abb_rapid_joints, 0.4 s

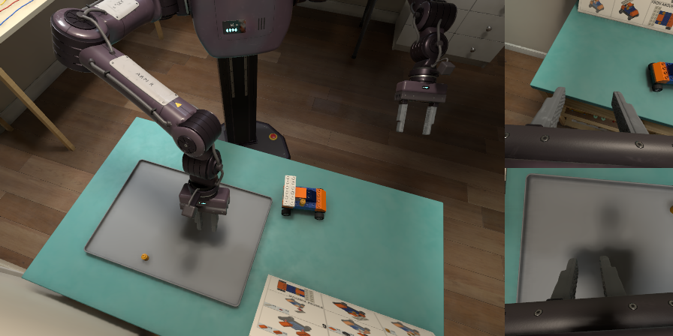R joints 106 30 -120 85 -64 -4 -16, 616 -195 102, 33 -12 -94, -33 -95 0, 27. L joints 105 107 -105 122 -42 0 -95, 493 394 201, 73 -24 -64, -31 -95 1, 60. Torso joints 680. Base. Camera 883 -130 807, -50 10 -86, 20 98 0
T_ROB_R: MoveAbsJ [105.6,29.5,-119.9,85.0,-63.6,-4.3,-15.8], vmax, fine, tool0;
T_ROB_R: g_MoveTo 27.5;
T_ROB_L: MoveAbsJ [104.9,107.3,-104.9,122.0,-41.5,-0.3,-94.7], vmax, fine, tool0;
T_ROB_L: g_MoveTo 59.5;
Set_torso [680.3];
Set_base [0.0,0.0,0.0];

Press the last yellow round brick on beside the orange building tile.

T_ROB_R: MoveAbsJ [105.7,40.9,-122.2,82.7,-59.9,-3.1,-28.5], vmax, fine, tool0;
T_ROB_L: MoveAbsJ [104.9,107.2,-104.9,121.9,-41.5,-0.3,-94.8], vmax, fine, tool0;
Set_base [0.1,0.0,0.0];
